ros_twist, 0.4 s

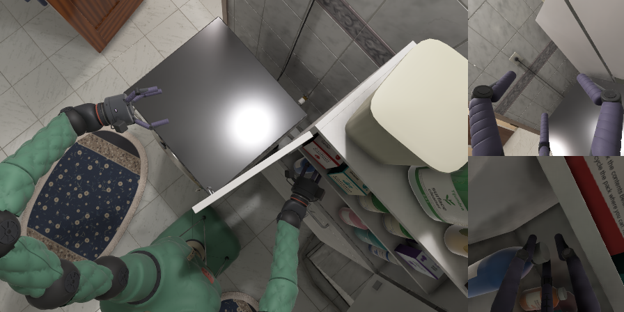R 759 20 1083, 94 34 -9, 8 3 100, 36. L 476 449 1305, 90 -43 -7, -43 -86 -29, 102. Camera 470 139 2086, 7 8 -99, 76 -65 0

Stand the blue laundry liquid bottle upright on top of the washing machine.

right_twist: {linear: {x: -0.085, y: 0.001, z: 0.001}, angular: {x: 0.00, y: 0.00, z: 0.00}}
right_gripper: {position: 0.000}
left_twist: {linear: {x: 0.001, y: 0.000, z: 0.000}, angular: {x: 0.83, y: -0.40, z: -0.07}}
left_gripper: {position: 0.102}
